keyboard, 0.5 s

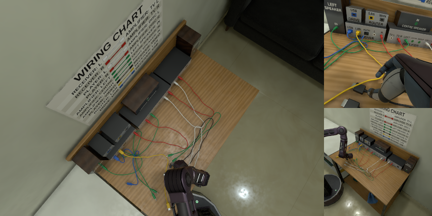R 55 1176 -64, -42 87 -27, -54 0 84, 16, tips 12 20 104, 12 60 105, 6 37 63, -9 34 56, -18 33 50. Base. Camera 1240, 0 97 24, 100 0 0

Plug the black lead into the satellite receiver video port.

> a6 f22 s3 q1 z2 thumb 0 -2 0 index 0 1 0
